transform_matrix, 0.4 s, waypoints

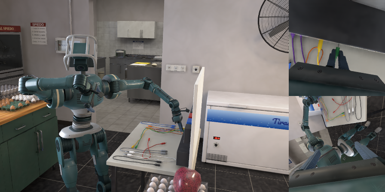R 418 -114 412, -48 61 -62, 35 -52 -78, 110. L 384 626 61, 26 20 -94, 58 -81 -1, 11. Base. Camera 1606 -738 771, -75 61 -24, 63 78 2
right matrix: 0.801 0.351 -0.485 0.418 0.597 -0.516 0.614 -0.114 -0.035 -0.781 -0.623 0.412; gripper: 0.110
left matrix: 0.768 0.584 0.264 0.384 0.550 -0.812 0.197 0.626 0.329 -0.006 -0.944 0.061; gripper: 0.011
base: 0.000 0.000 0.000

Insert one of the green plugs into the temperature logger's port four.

left matrix: 0.763 0.584 0.278 0.394 0.548 -0.812 0.201 0.632 0.343 0.000 -0.939 0.062; gripper: 0.000
